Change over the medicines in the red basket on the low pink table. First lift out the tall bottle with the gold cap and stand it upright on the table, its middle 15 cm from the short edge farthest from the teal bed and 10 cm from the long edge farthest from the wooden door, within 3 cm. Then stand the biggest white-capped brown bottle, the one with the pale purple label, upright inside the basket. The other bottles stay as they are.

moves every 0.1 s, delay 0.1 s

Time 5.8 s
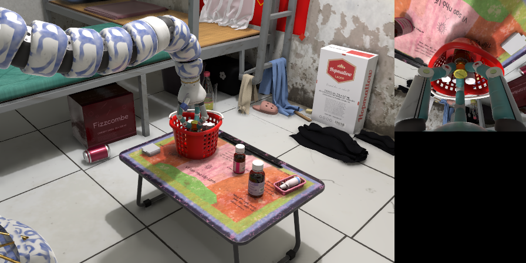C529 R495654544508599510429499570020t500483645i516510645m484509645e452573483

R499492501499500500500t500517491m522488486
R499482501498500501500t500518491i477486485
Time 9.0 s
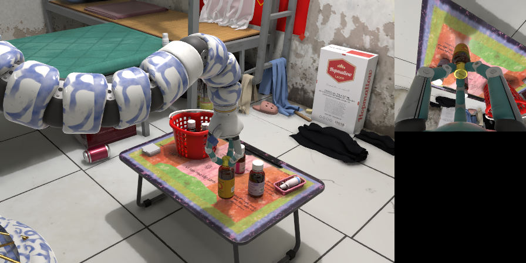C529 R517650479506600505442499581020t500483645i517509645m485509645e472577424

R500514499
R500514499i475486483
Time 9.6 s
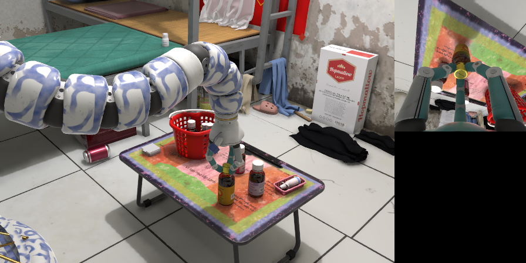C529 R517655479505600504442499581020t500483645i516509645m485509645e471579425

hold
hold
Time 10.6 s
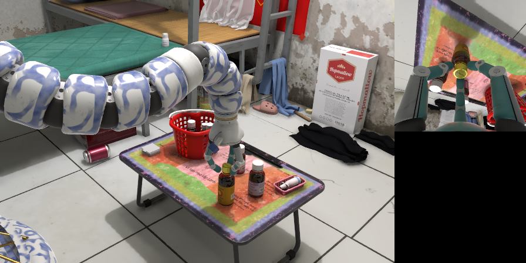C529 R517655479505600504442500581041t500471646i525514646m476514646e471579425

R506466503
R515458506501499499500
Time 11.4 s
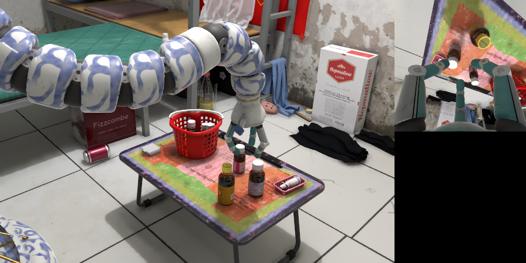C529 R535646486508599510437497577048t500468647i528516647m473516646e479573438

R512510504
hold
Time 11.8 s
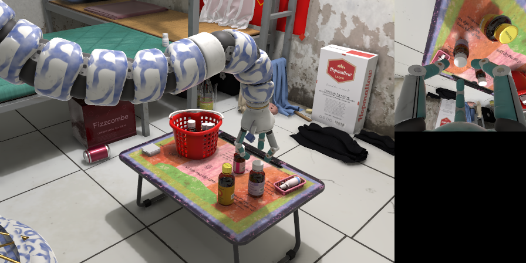C529 R540650488510599512435497576048t500468647i528516647m473516646e479574440

R499500500
hold
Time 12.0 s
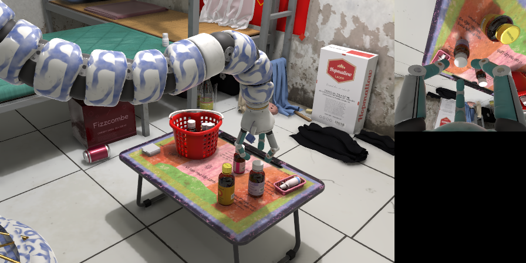C529 R540650488511599512435498576048t500468647i528516647m473516646e479574440

R500504500
R500512499
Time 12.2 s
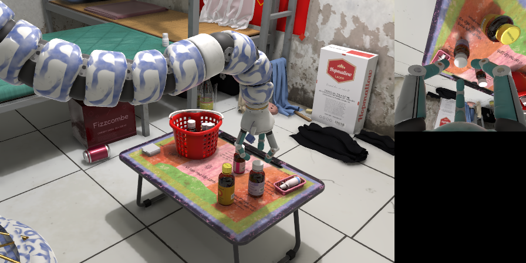C529 R540650488511599512435498576048t500468647i528516647m473516646e479574440

R499520499
R499523499
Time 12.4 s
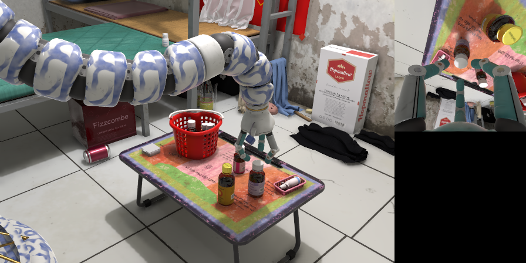C529 R540653487510599512435498576048t500468647i528516647m473516646e479575441

R499519499500501499500
R500510500
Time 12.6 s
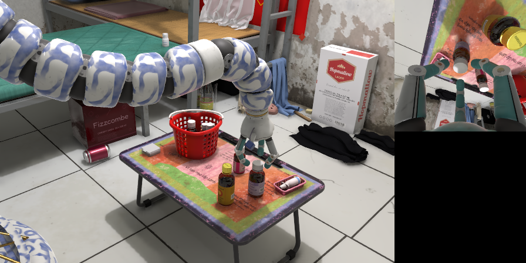C529 R540657487510599512435497576048t500468647i528516647m473516646e478577442

hold
hold
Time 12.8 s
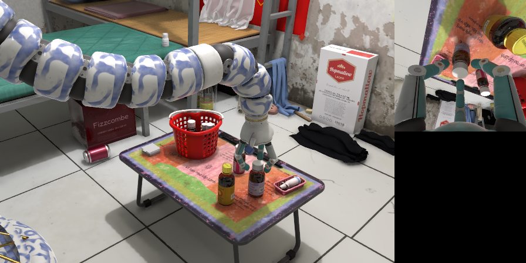C529 R540659487511599512435498576048t500468647i528516647m473516646e478578442

hold
Rt500513500i489494500m510494500
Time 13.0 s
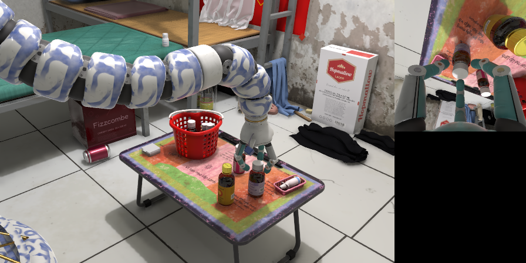C529 R540659487511599512435498576048t500468647i528516647m473516646e478578442

hold
Rt500512499i489494499m510494500
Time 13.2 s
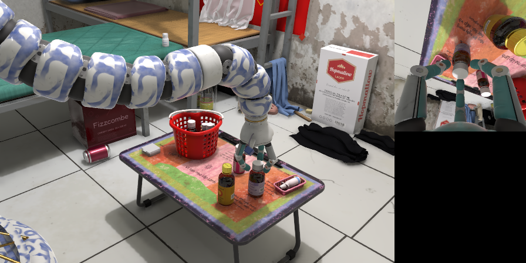C529 R540659487511599512435498576032t500477647i521512647m479512647e477578442

Rt500504498i494497497m505497498
Rt500510495i488493493m511493494
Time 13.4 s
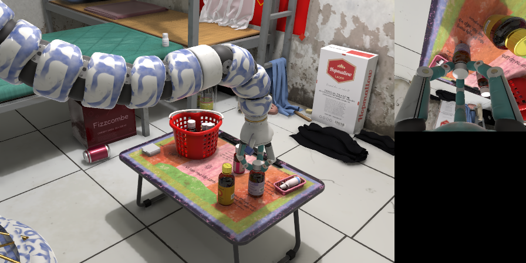C529 R540659487511599512435498576028t500479647i519511647m481511647e477578442

Rt500516492i480488488m519489488
R499492500499500500500t500519490i477486486m522487486
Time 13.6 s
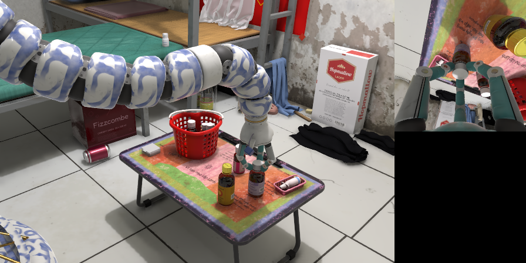C529 R540659487511599512435498576026t500480646i518511646m482510646e477578442

R499482501498500501500t500518491m521488487
R496467505497499502500i477488487m521488488e504479507
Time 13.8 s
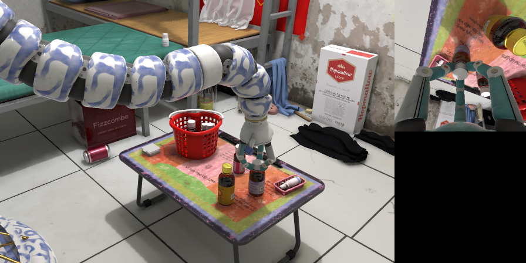C529 R540657487511599511435499576025t500480646i518510646m482511645e478577442

R492453512497499503500t500519491i476488486m522487487
R485445520497499503500t500520490i475487485m523486486
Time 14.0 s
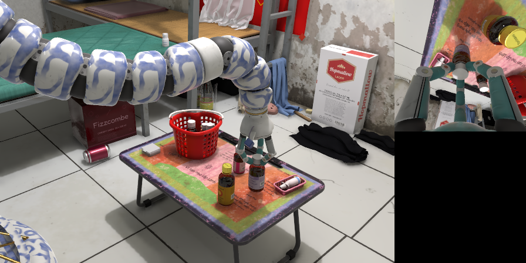C529 R539650489510599509435499576025t500480646i518510646m482511645e479573443

R478444528498499502500
R470451538499498502500
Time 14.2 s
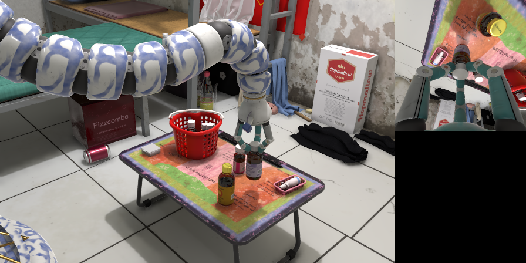C529 R536641493509599508435500576025t500481646i518510646m482511645e479568444

R465458545499497501500
R461467549499497501500
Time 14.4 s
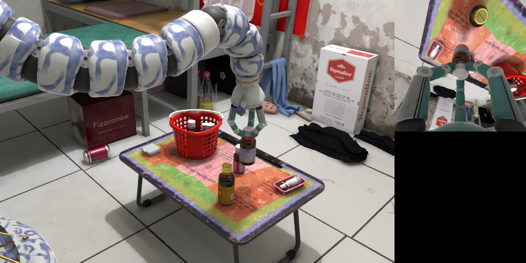C529 R529632502508599507433500574025t500481646i518510646m482511645e478565447

R459474553500497501500
R457481554500497501500
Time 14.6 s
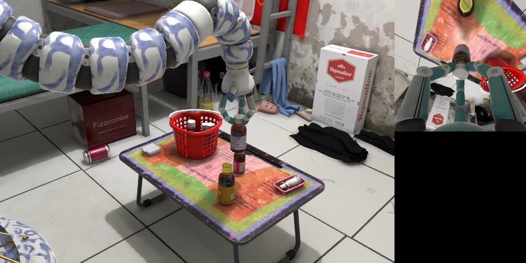C529 R524629509508599507432500573025t500481646i518510646m482511645e476564453

R457485555500497501500
R457489557e477495544
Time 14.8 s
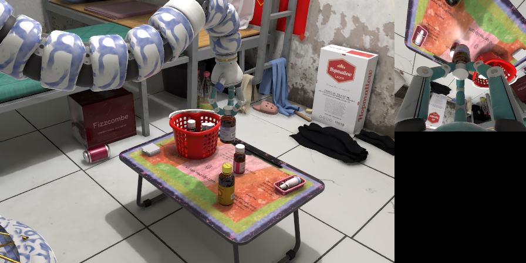C529 R515626520508599508431500572025t500481646i518510646m482511645e473563459

R457493557500498501500e476495545
R458499553500498501500e474497544
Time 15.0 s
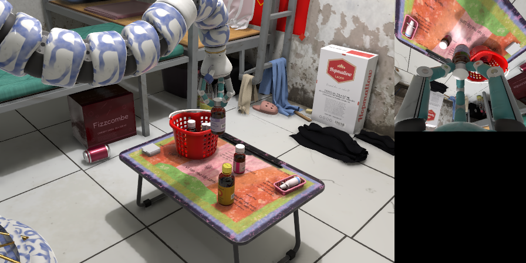C529 R509623528507599509430499571025t500481646i518510646m482511645e469562467

R462506546499498500500
R468506538499498500500
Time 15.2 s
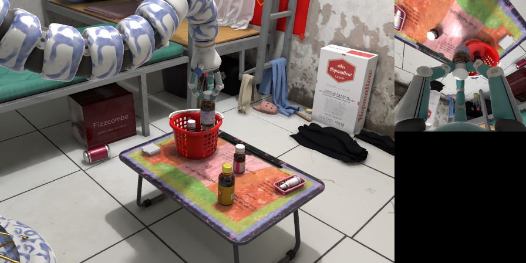C529 R501625538507599508429499570025t500481646i518510646m482511645e465562474

R475501531e479495528
R483500521e485493519
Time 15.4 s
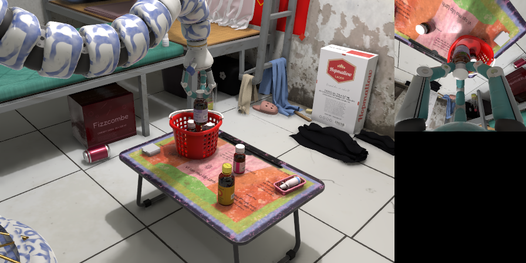C529 R498626542506599508429499570025t500481646i518510646m482511645e462562479

R490500512e490493512
hold
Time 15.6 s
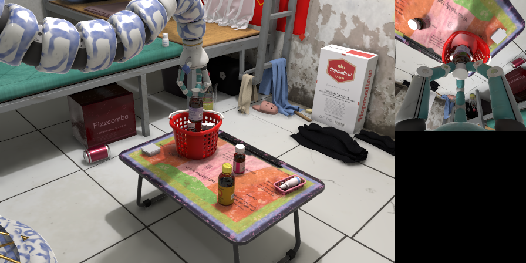C529 R496626544506600508429499570025t500481646i518510646m482511645e460561482

hold
hold
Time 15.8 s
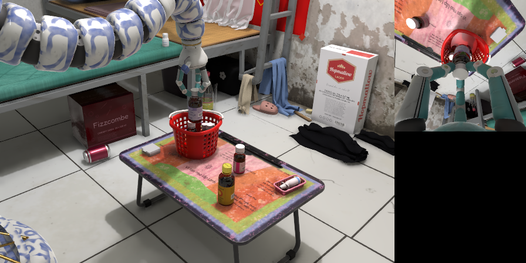C529 R496626545507599508428499570025t500481646i518510646m482511645e459560482

hold
hold
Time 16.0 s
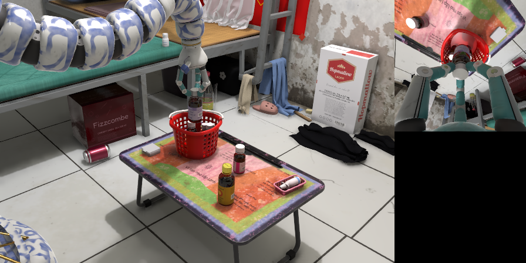C529 R496626545507599508428499570025t500481646i518510646m482511645e459560482

hold
R500508500i475487485m523485485
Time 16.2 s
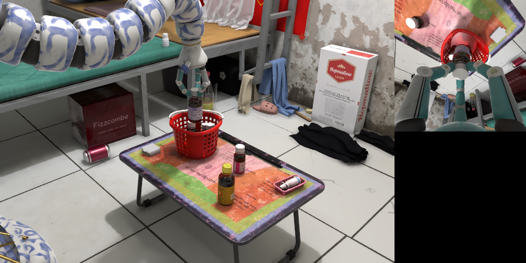C529 R496626545507599508428499570025t500481646i518510646m482511645e459560482

R500520500
R500534500
